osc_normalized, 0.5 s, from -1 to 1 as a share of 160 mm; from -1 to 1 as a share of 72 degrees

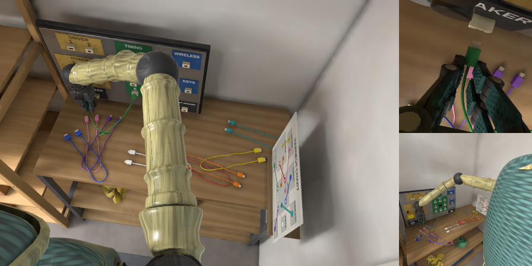R 888 15 846, 10 -4 -99, -34 -94 0, 15. Camera 33 -214 1954, 49 -17 -85, -21 -98 8

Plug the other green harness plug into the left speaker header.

[0.008, -0.003, -0.006, 0.000, 0.000, 0.000, 0.99]
